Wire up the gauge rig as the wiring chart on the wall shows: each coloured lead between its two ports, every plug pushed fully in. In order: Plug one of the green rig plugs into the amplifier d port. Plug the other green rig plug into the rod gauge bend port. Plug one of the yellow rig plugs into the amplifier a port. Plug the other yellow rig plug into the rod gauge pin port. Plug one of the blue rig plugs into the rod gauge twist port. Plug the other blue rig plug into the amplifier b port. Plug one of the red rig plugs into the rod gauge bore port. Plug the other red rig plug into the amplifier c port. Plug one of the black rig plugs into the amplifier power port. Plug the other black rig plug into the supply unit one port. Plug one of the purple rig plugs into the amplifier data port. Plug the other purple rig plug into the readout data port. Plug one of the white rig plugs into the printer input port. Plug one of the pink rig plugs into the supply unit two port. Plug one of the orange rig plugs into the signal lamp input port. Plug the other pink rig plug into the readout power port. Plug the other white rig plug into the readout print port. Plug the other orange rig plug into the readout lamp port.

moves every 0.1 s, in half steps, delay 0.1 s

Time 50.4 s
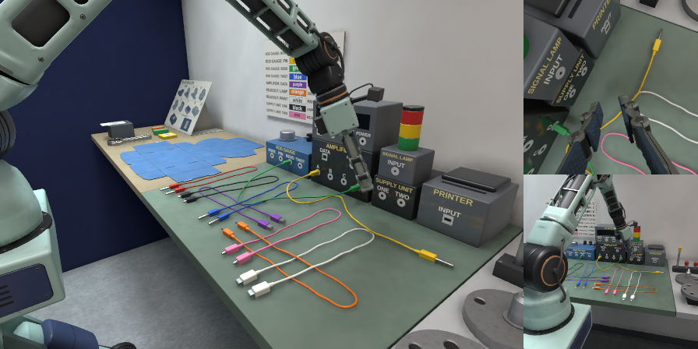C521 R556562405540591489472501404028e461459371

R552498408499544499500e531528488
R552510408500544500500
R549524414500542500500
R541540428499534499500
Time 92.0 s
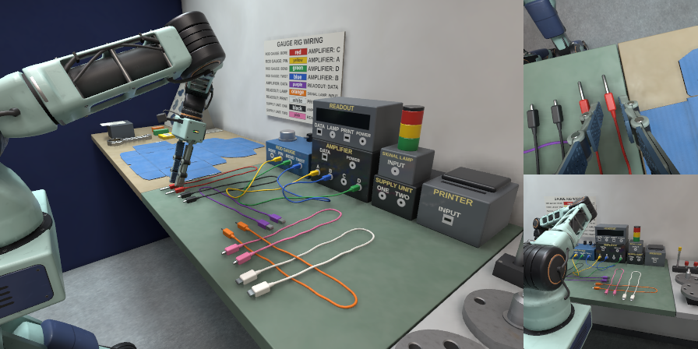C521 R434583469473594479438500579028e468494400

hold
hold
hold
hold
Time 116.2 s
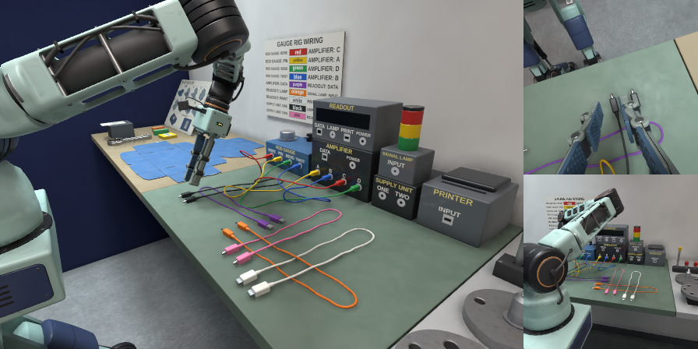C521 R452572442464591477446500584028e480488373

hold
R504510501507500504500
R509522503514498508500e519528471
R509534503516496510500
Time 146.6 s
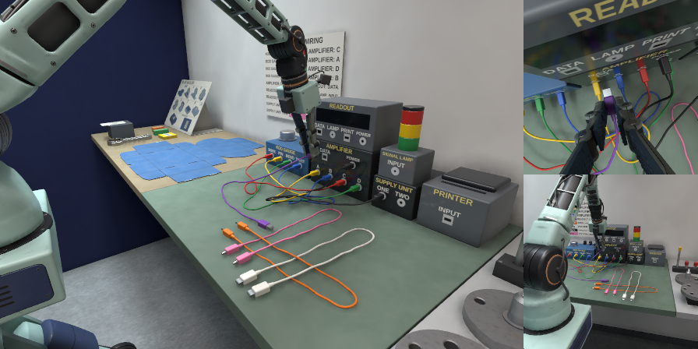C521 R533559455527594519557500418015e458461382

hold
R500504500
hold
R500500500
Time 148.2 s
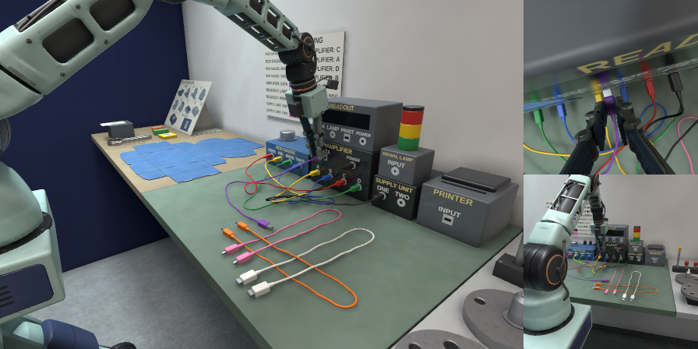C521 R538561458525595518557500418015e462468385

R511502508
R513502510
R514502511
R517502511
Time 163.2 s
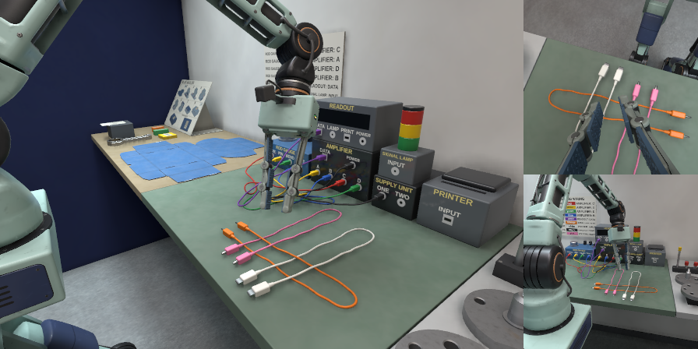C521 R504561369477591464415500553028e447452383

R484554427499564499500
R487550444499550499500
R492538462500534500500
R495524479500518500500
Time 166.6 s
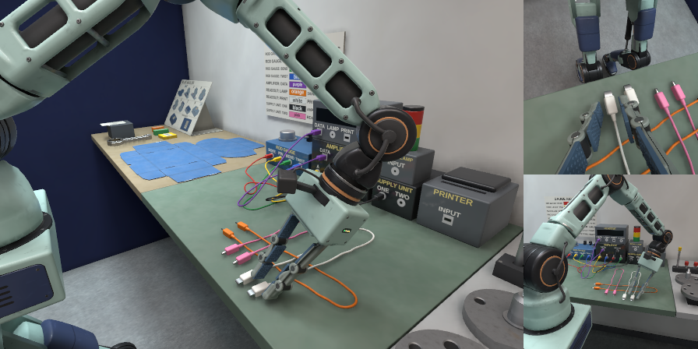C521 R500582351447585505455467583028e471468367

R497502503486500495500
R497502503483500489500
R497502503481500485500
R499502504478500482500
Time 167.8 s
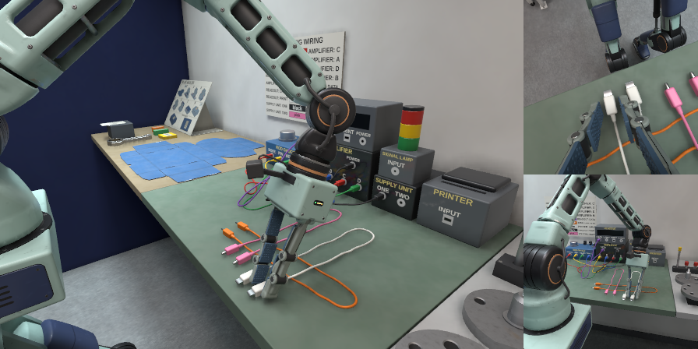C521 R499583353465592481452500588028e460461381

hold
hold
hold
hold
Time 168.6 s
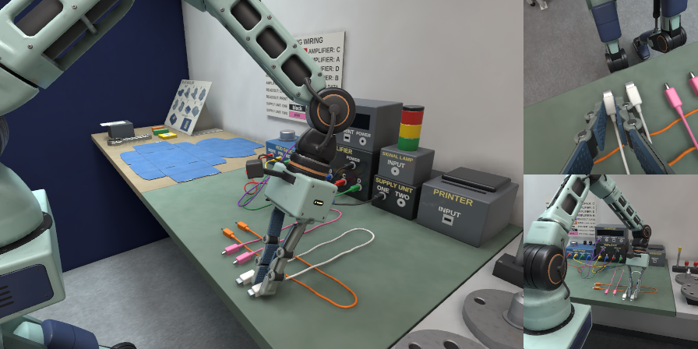C521 R499582353465592481452500588015e458460380

R500464500
R500474500
R500488500
hold
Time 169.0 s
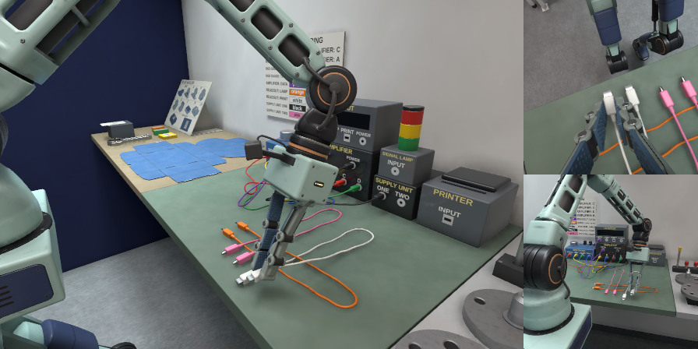C521 R499575353465592481452500588015e456457380

hold
R506486503499490501500
R514468508500476500500
R527450515500458500500
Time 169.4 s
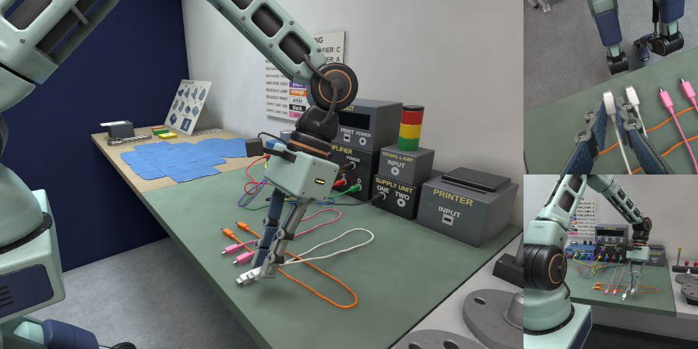C521 R500574353465591479449500586015e456457380

R539442518500442500500
R553448523501428501500
R563466527501422501500
R571484530500418500500
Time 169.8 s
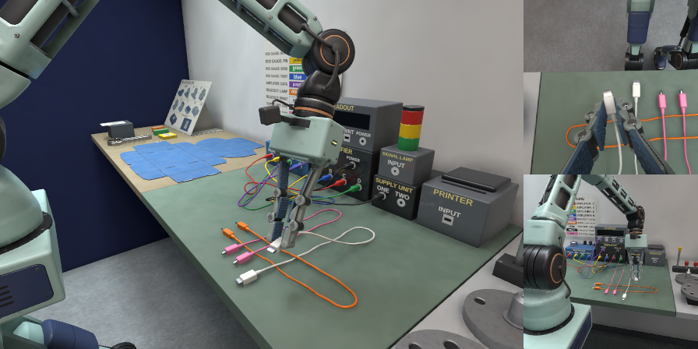C521 R510562357478592466415499552015e449453381

R573498531499416499500
R573504528501416499500
R576504528501416499500
R574502527501418499500
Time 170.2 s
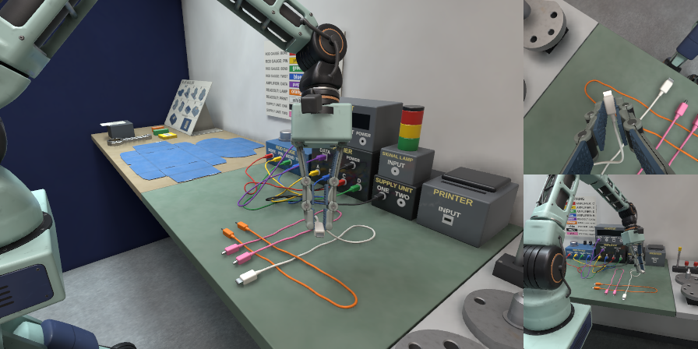C521 R526561364502591459400499492015e449453382

R574502527501418499500
R576504525501416499500
R575504522504416498500e516490454
R575502522504418498500e523494444
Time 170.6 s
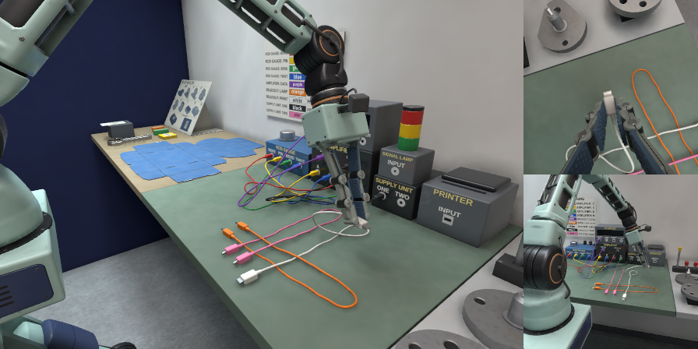C521 R542562370525591468424498435015e452452376

R578500522504416498500
R578502522504416498500
R580502521504416498500
R580502521504416498500
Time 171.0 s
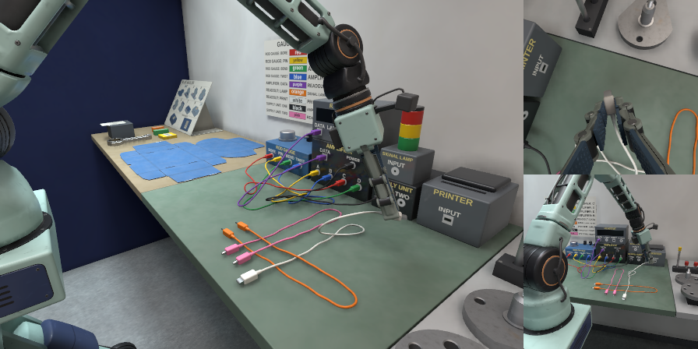C521 R557562374538592487470499405015e457453366

R581506522504418498500
R580516524504422498500
R577526524504430498500
R560540521504450498500
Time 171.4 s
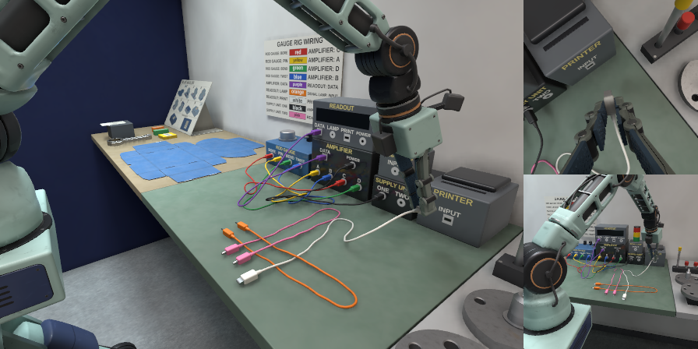C521 R576565380537592514537499407015e475469346

R541550517504470498500
R526544514503482497500
R516532510501490499500
R509516505501496499500
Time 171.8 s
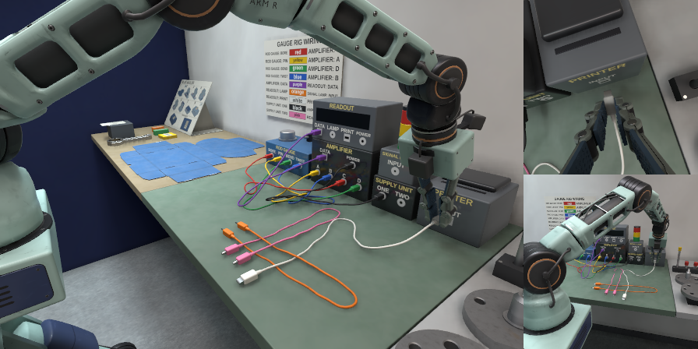C521 R585574383533591523557500418015e482482344

hold
hold
R499500499
hold
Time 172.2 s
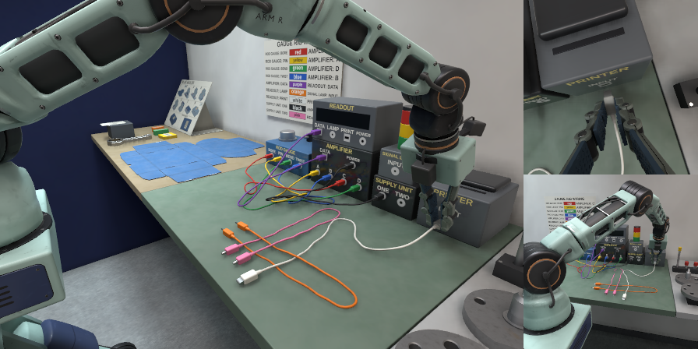C521 R585575384533591524557500418015e482483343

R501502501
R504502504500498500500
R506502506
R506502506
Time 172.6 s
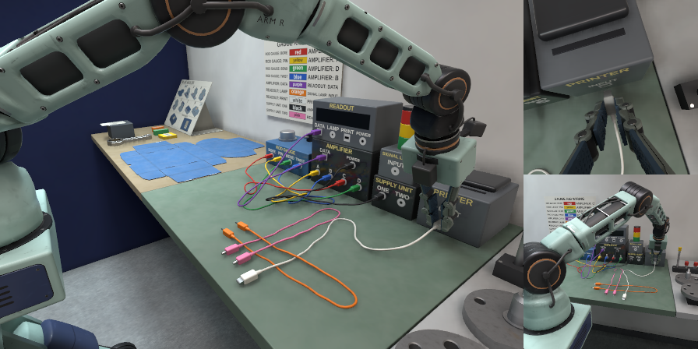C521 R586576384533591524558501419015e483484344

R506502506499500499500
R509500505
R510500507
R510502507
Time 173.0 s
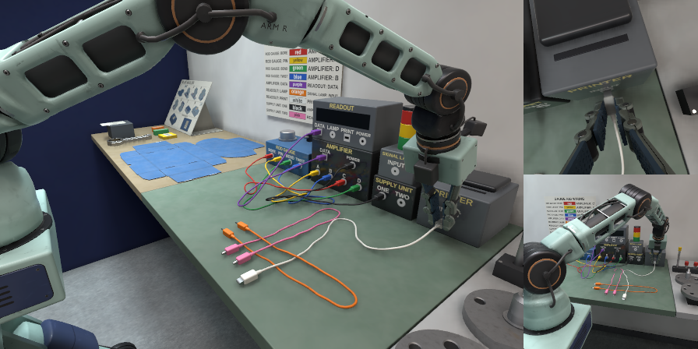C521 R588575386534591524558500419015e484486346

R510504507
R511504508
R514504511
R516504512
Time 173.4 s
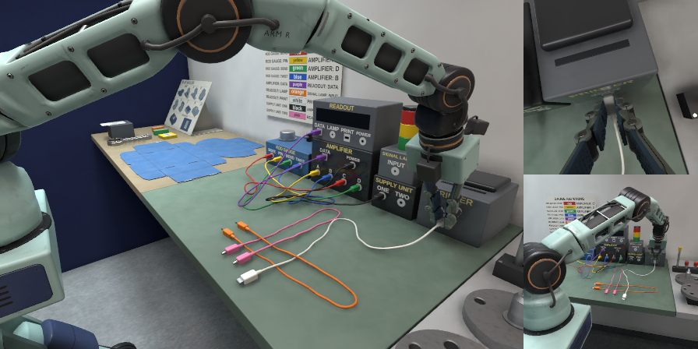C521 R588575386533592523558500419015e485488347

R516504512
R517504511
R522504515
R501504501500500500500
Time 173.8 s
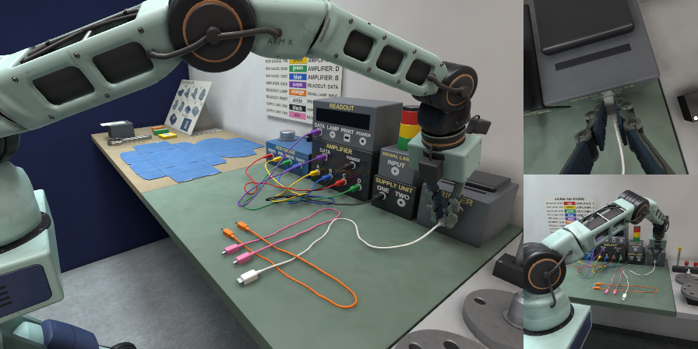C521 R589575387531592523558500419015e486491349

R501504501503500497500
hold
R503504503500500500500
hold
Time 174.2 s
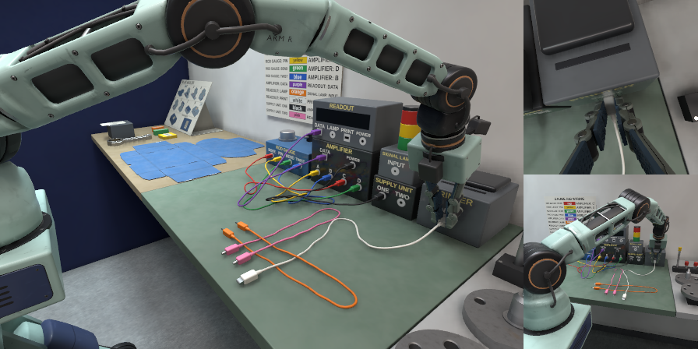C521 R589575387532592523558500419015e485489348

hold
R501504501501500499500
R500504500
hold
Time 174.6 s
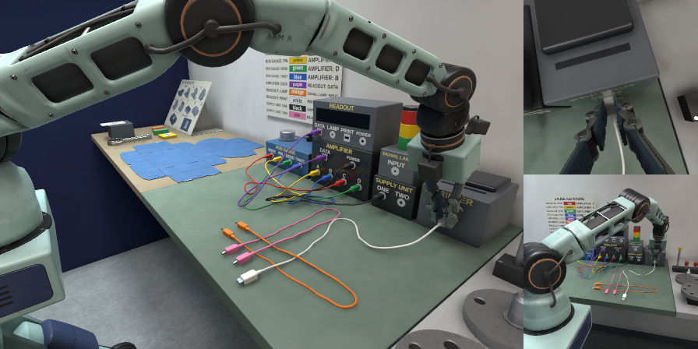C521 R589575387533591524558500419015e485489347

R499504501500500500500
hold
hold
R500502500499500501514
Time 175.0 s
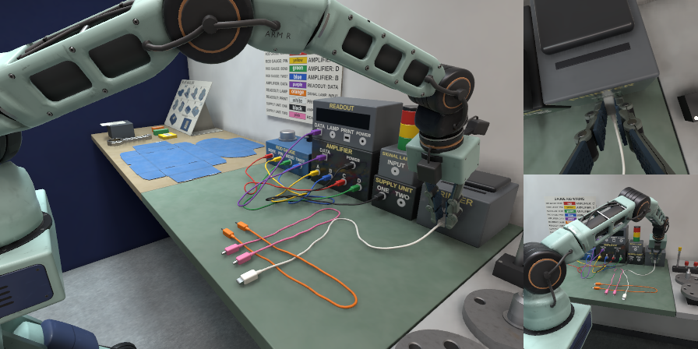C521 R589575387534591524558500419015e485488347

R500502500499500501513
hold
R500500500
R499498499
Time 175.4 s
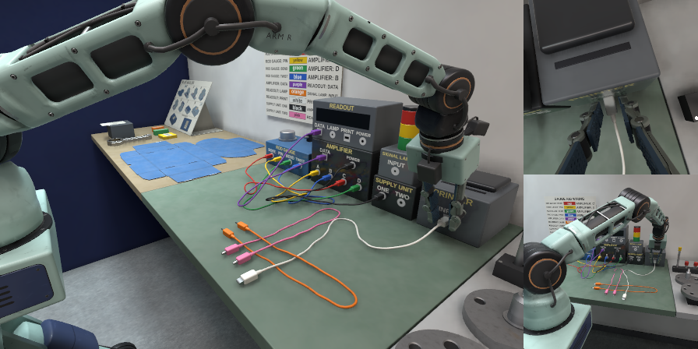C521 R589576387533591523558500419028e485488347

R490490493
R480478486
R468466481500502500500
R460464478500508500500
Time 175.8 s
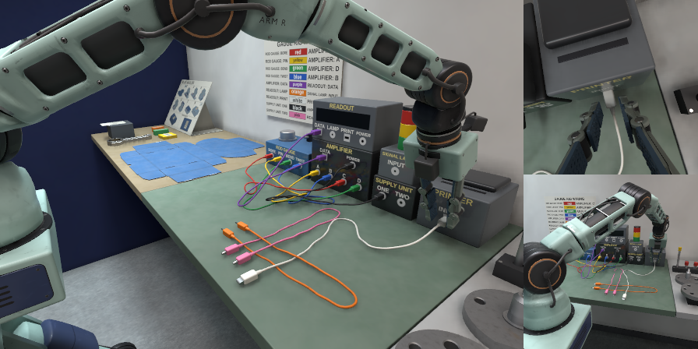C521 R586573385534591523558500418028e483484345

R447468480500524500500
R436478486499542501500
R428486492499558501500
R421494496499572501500
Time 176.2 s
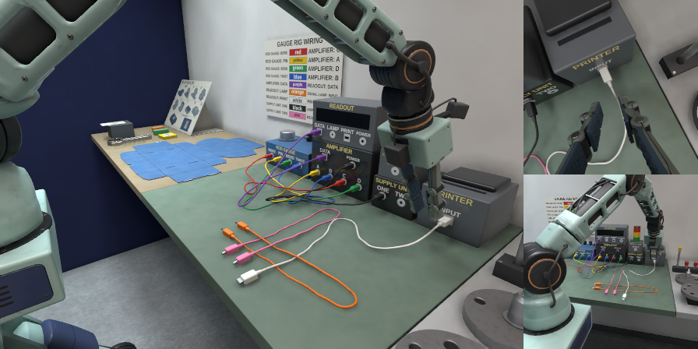C521 R572566381540591513531500405028e470463349

R418494496497578503500
R416492498497582503500
R415492496496588502500
R414492498496590502500
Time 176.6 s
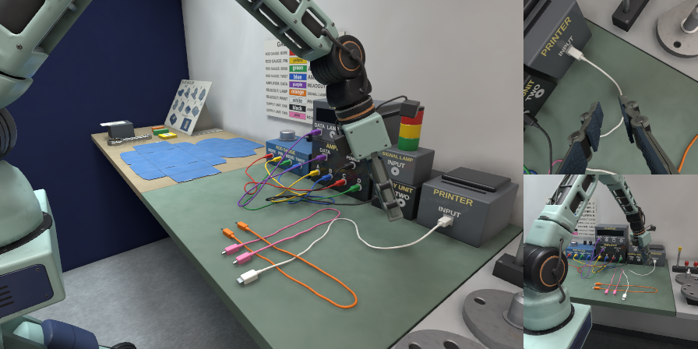C521 R554565380539591489472501404028e455453371

R414492498496590502500
R415492496496592502500e465506566
R415492496496592502500e477512553
R416492495496588502500e484514543
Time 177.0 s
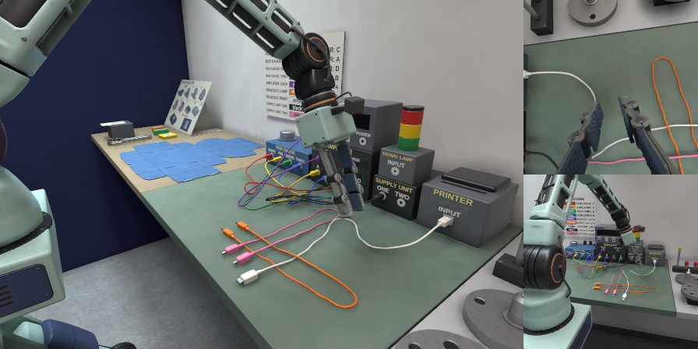C521 R537563380527591469423501436028e448452383

R415492496496590502500e489516537
R415494496496590502500
R418494493497588503500
R416494492497590503500
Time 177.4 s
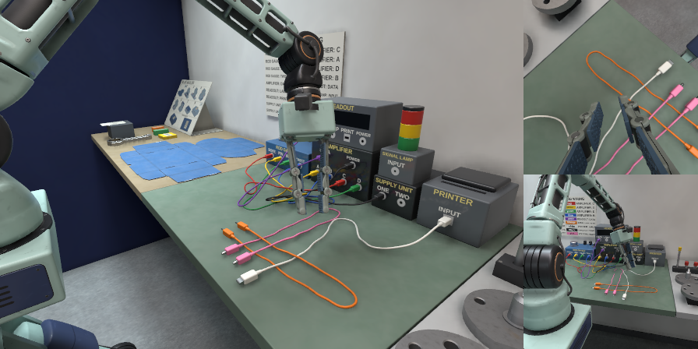C521 R517562378498591458400501506028e444455390

R415504491497590503500
R414518492497588503500
R421534490499580501500
R433546492500568503500
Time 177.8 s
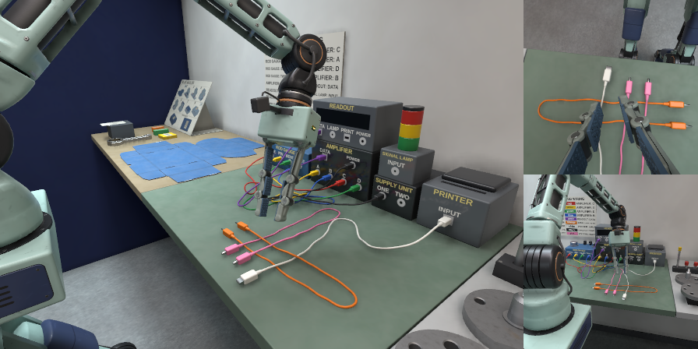C521 R499565376473591468424501565028e444455391

R453544494500548503500
R472532495499528501500
R486516497500514500500
hold
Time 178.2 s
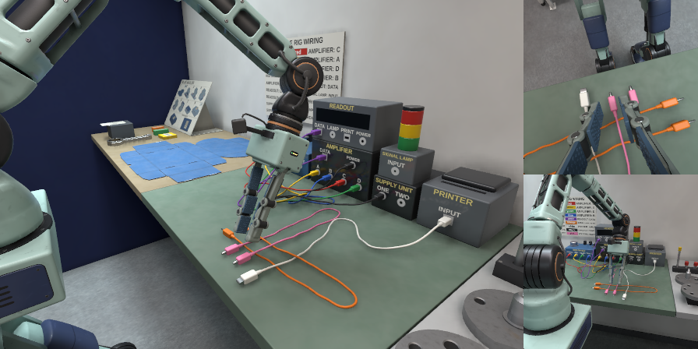C521 R491572375465590476443500582028e446457392

R500500500
hold
R500502500
R499510499503498497500
R497522497504496493500
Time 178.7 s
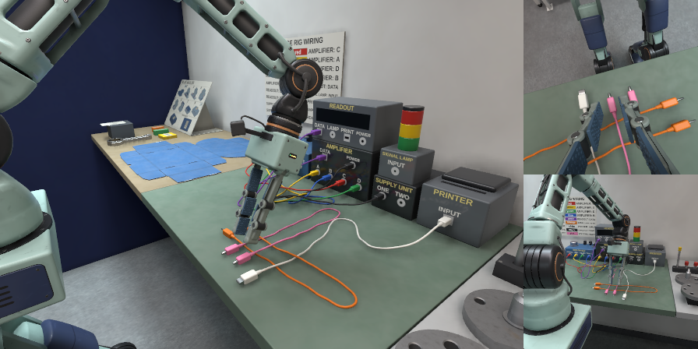C521 R491573375466591476443500582028e446456391

R498534496505496491500
R500542497505496491500
R501536499
R500524500
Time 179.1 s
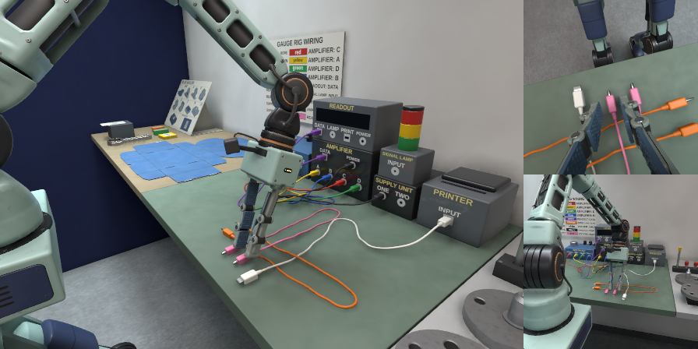C521 R491581374471593478441500580028e446457392

R500512500
hold
R499500501
R499500501500500500472
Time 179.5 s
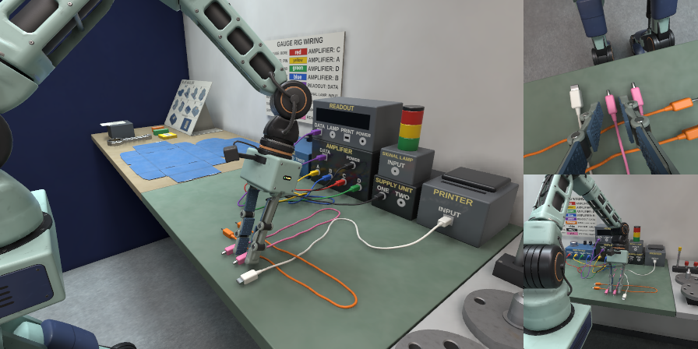C521 R491583374471593478441500580028e447458392

R500500500
hold
hold
hold
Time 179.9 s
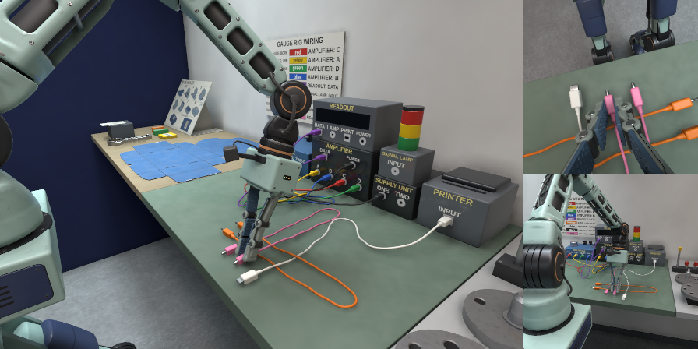C521 R491583374471593478441500580012e447458392

hold
R500498500
R500484500
R500468500
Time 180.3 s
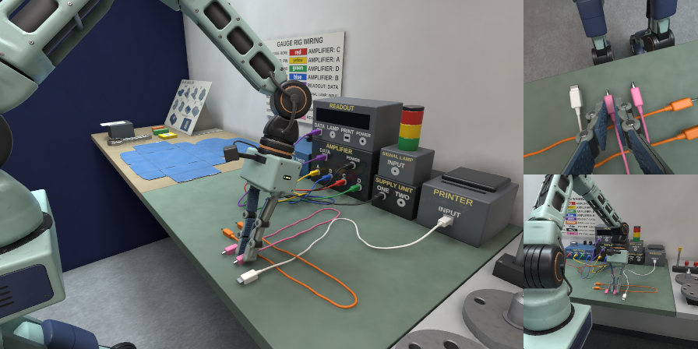C521 R491582374471593478441500580012e446457392

R501462501
R500468500
R500480500
hold
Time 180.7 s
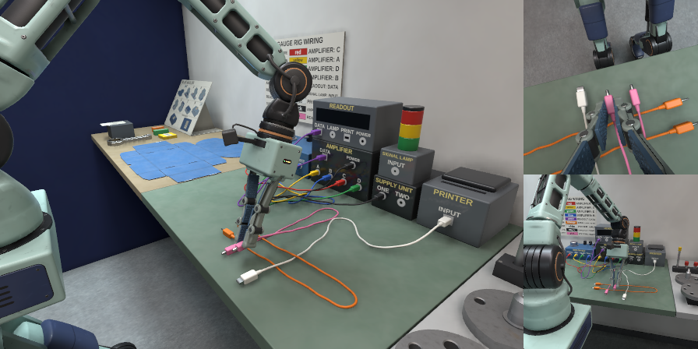C521 R491575374471593479441500580012e443454390

hold
hold
R507484504500490500500
R514466508500476500500
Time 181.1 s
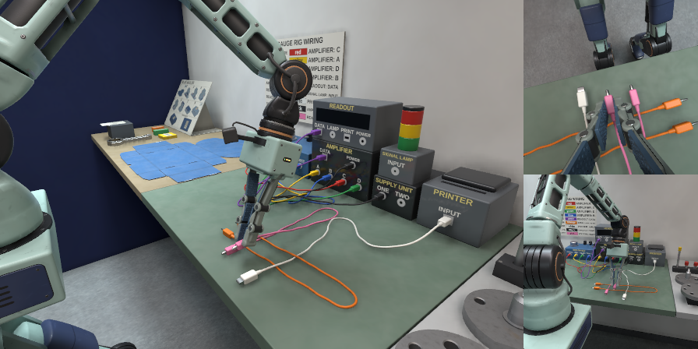C521 R492574374472593478438500579012e443454390

R527448515500454500500
R540440519500436500500
R554450524500424500500
R564468528499418501500
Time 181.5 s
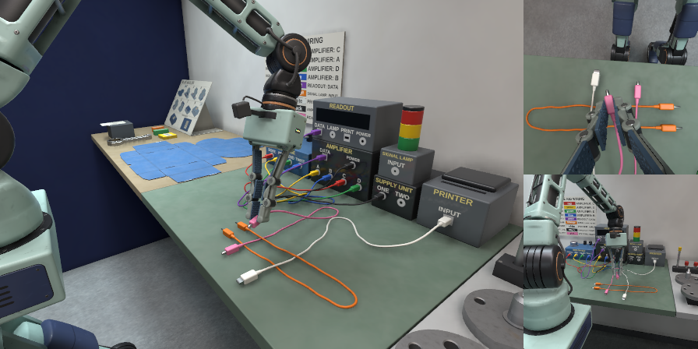C521 R500562378484593468411500545012e438450389

R571488532499414501500
R573500531500412500500
R574504530500412497500
R576504528500414497500e508494486
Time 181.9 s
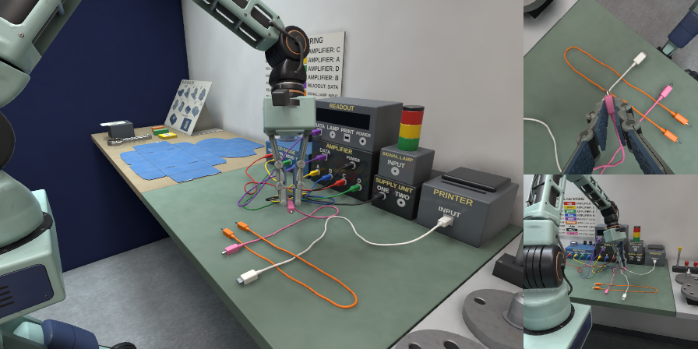C521 R516561385507593463402499481012e439451389

R576504528500412497500
R576504528501412499500
R574504527501412499500
R576504525501412496500
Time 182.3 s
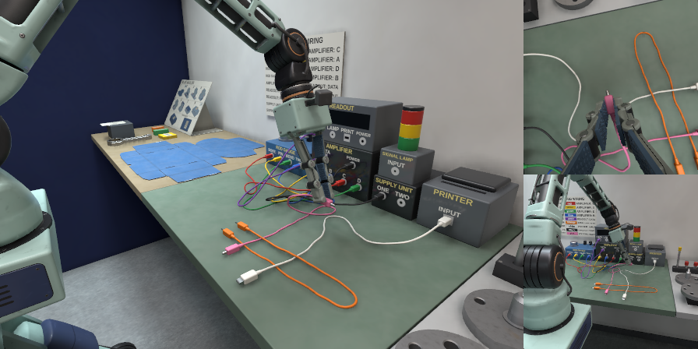C521 R532561391528592474434499425012e443450384

R576504525503412497500
R576504525503412497500
R580504524503412497500
R580506524503414497500
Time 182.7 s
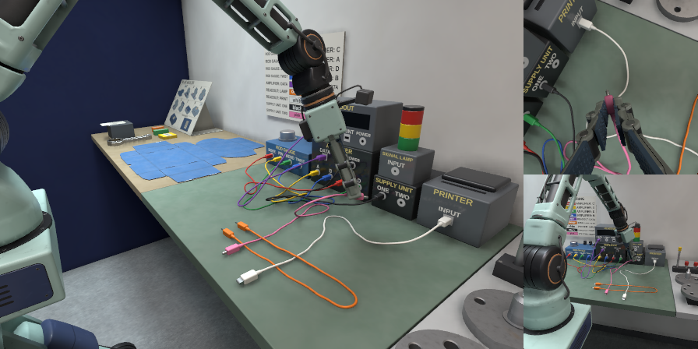C521 R549562397540592497495499400012e452451373

R581512525504416498500
R577524527506422497500
R564540523506442497500
R547550520504464498500
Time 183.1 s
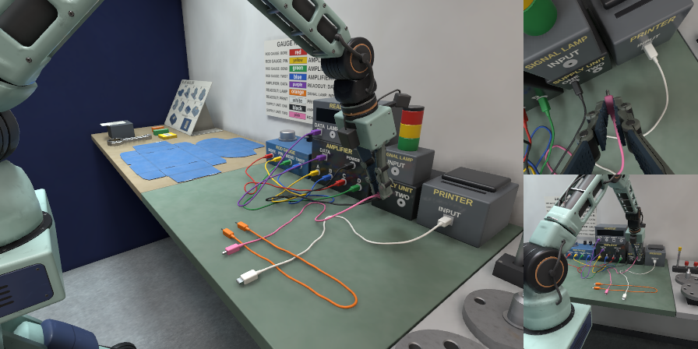C521 R563566401537591517544499410012e465459360

R530548518503478500500
R519536512501488499500
R507520504
R501506501
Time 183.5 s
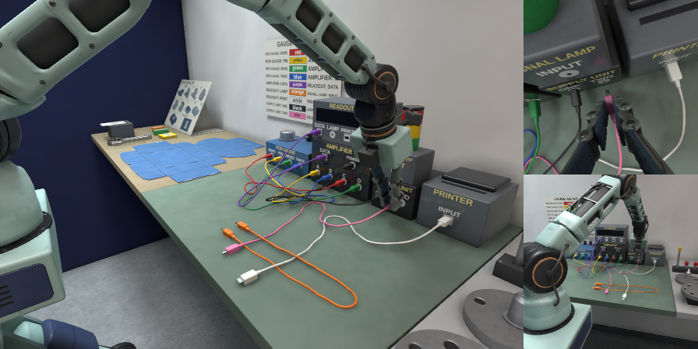C521 R570575405534591524557500418012e476471355

hold
hold
R500500503
R504500504500498500500
R507500507
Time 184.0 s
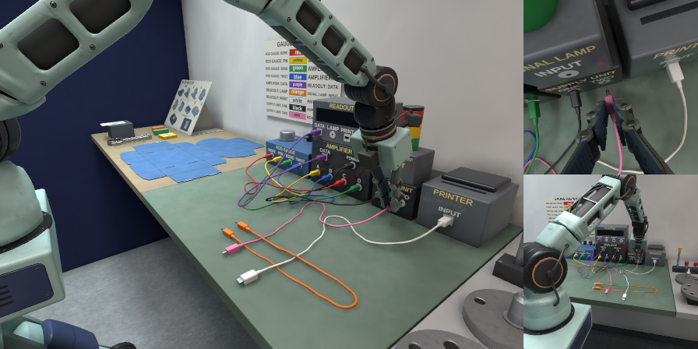C521 R570575405534591524558500418012e476471355

R507500507501498501500
R509500508
R509500505
R509500505
